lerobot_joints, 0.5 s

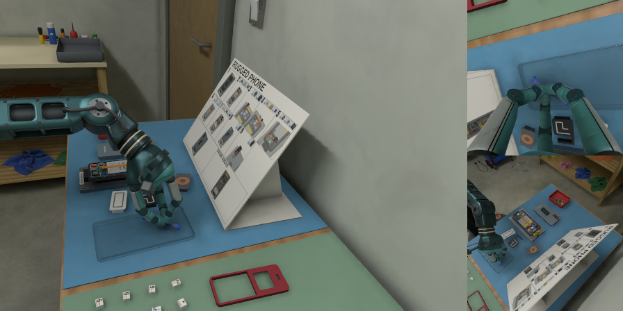R joints 19 8 81 -43 -50 -123, 471 -221 31, 14 -23 -96, -50 82 -27, 0, tips 0 -7 153, 7 4 153, -7 4 153. Torso joints 775. Base. Camera 192 -693 498, 61 62 -49, 75 -66 9
{"j1.pos": 18.8, "j2.pos": 7.7, "j3.pos": 81.5, "j4.pos": -43.4, "j5.pos": -50.1, "j6.pos": -123.4, "grip.pos": 0, "thumb_x.pos": 0.0, "thumb_y.pos": -6.5, "thumb_z.pos": 153.0, "index_x.pos": 6.8, "index_y.pos": 3.9, "index_z.pos": 153.0, "middle_x.pos": -6.7, "middle_y.pos": 3.9, "middle_z.pos": 153.0, "t1.pos": 774.9, "forward.pos": 0.0, "left.pos": 0.0, "turn_left.pos": 0.0}

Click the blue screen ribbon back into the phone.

{"j1.pos": 13.2, "j2.pos": 2.9, "j3.pos": 91.2, "j4.pos": -39.7, "j5.pos": -51.5, "j6.pos": -129.8, "grip.pos": 0, "thumb_x.pos": 0.0, "thumb_y.pos": -1.0, "thumb_z.pos": 150.5, "index_x.pos": 0.3, "index_y.pos": -0.1, "index_z.pos": 149.5, "middle_x.pos": -0.2, "middle_y.pos": -0.1, "middle_z.pos": 149.5, "t1.pos": 774.9, "forward.pos": 0.2, "left.pos": 0.0, "turn_left.pos": 0.0}
